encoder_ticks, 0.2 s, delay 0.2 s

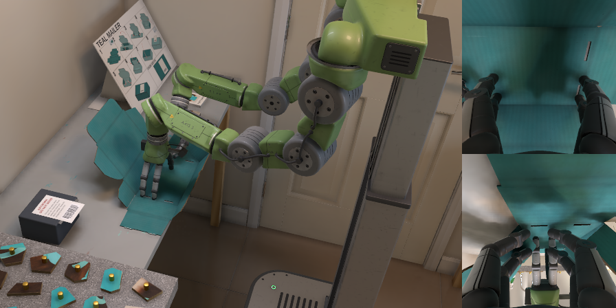R joints 6 19 11 64 86 -120 -141, 552 -68 32, -1 71 -71, -100 -1 0, 27, tips 18 -21 146, 18 22 147, -18 22 147, -18 -20 146. L joints -18 7 45 43 39 -117 -33, 541 51 15, 0 0 -100, 0 100 0, 126, tips 18 73 147, 18 -74 147, -18 -74 146, -18 73 147. Torso joints 728. Base. Camera 62 1290 1135, 16 -78 -61, -96 -26 7
2112,2261,2174,2773,3022,688,440,27,18,-21,146,18,22,147,-18,22,147,-18,-20,146,1846,2128,2563,2539,2494,713,1674,126,18,73,147,18,-74,147,-18,-74,146,-18,73,147,728,0,0,2048

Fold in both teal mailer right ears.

2174,2238,2203,2790,3053,598,462,28,18,-22,147,18,22,147,-18,22,147,-18,-22,147,1847,2128,2552,2539,2489,727,1663,116,18,70,148,18,-73,147,-18,-75,146,-18,73,147,728,0,0,2048
